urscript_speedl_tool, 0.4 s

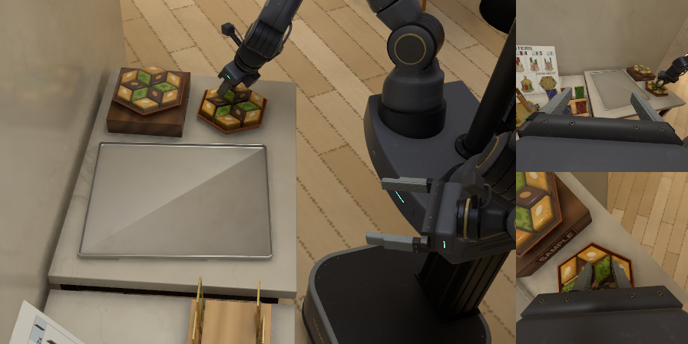R -13 1055 1263, -35 89 29, 64 0 77, 37. L 250 800 667, -90 29 32, 33 -2 94, 110. Base. Camera 1104, 4 73 68, 100 -6 0

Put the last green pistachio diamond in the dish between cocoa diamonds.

speedl(in_tool([0.021, 0.003, -0.133, 0.18, 0.07, -0.34]), a=5) # right
rq_move(61) # right
speedl(in_tool([0.000, 0.000, 0.000, 0.00, 0.00, 0.00]), a=5) # left
rq_move(0) # left
set_base([0.000, 0.000, 0.000])
